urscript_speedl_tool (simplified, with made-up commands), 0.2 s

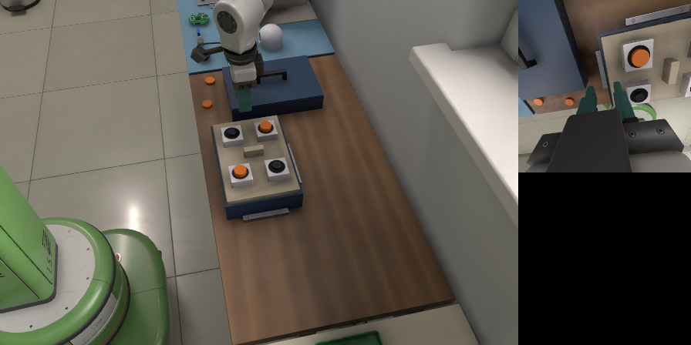R -51 716 776, 0 100 0, 19 0 -98, 30. Base. Camera 832, -2 78 62, 100 2 0

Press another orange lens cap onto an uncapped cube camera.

speedl(in_tool([-0.121, -0.186, 0.060, 0.00, 0.00, 0.00]), a=5)
rq_move(147)
set_base([0.000, 0.000, 0.00])
